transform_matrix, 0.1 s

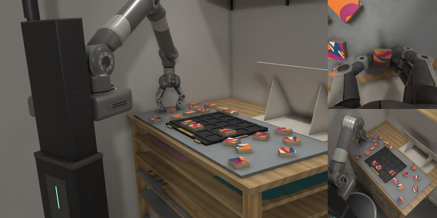R 658 139 39, -2 2 -100, -72 69 3, 55, tips 0 -40 176, 30 38 178, 0 38 178, -30 38 178. Base. Camera -777 -997 482, 75 62 -24, 62 -78 -6
matrix: -0.692 -0.722 -0.018 0.658 -0.722 0.692 0.019 0.139 -0.001 0.026 -1.000 0.039; gripper: 0.055; thumb: 0.000 -0.040 0.176; index: 0.030 0.038 0.178; middle: 0.000 0.038 0.178; ring: -0.030 0.038 0.178
base: 0.000 0.000 0.000

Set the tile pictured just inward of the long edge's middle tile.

matrix: -0.692 -0.722 -0.018 0.659 -0.722 0.692 0.019 0.139 -0.002 0.026 -1.000 0.040; gripper: 0.047; thumb: 0.000 -0.035 0.176; index: 0.030 0.033 0.178; middle: 0.000 0.033 0.178; ring: -0.030 0.033 0.178
